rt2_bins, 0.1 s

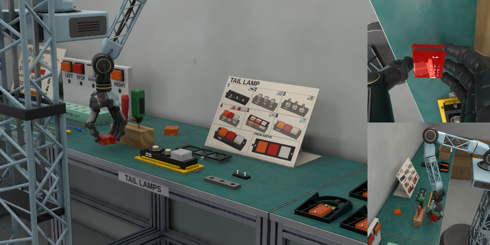R 408 203 62, 1 -1 -100, 97 -26 1, 50, tips 0 -38 176, 30 35 178, 0 35 178, -30 35 178. Camera -1048 -1587 669, 71 67 -24, 69 -73 0

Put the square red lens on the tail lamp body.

0 126 106 132 127 129 132 196 128 128 128 128 128 128 128 128 128 128 128 128
